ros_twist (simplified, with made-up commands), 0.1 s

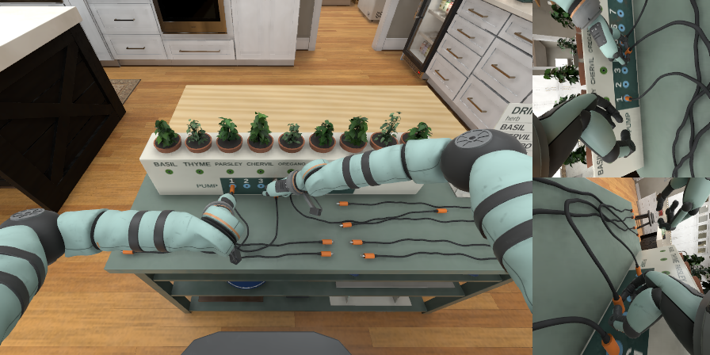R 550 -29 826, 47 0 -89, 1 100 0, 2, tips 15 29 91, 15 50 92, 6 37 53. L 444 134 897, 29 57 -77, -89 45 0, 8, tips 14 -25 90, 15 -54 91, 5 -37 62. Base. Head 0 45. Camera 119 2 1410, 65 0 -76, 0 -100 0

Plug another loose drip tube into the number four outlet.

right_twist: {linear: {x: 0.000, y: 0.000, z: 0.000}, angular: {x: 0.00, y: 0.00, z: 0.00}}
right_gripper: {position: 0.000}
right_thumb: {thumb_x: 0.000, thumb_y: 0.000, thumb_z: 0.000}
right_index: {index_x: 0.000, index_y: 0.000, index_z: 0.000}
right_middle: {middle_x: 0.000, middle_y: 0.000, middle_z: 0.000}
left_twist: {linear: {x: 0.000, y: 0.000, z: 0.000}, angular: {x: 0.00, y: 0.00, z: 0.00}}
left_gripper: {position: 0.008}
left_thumb: {thumb_x: 0.000, thumb_y: 0.000, thumb_z: 0.000}
left_index: {index_x: 0.000, index_y: 0.000, index_z: 0.000}
left_middle: {middle_x: 0.000, middle_y: 0.000, middle_z: 0.000}
cmd_vel: {linear: {x: 0.000, y: 0.000}, angular: {z: 0.00}}
head: {pan: 0.00, tilt: 0.00}
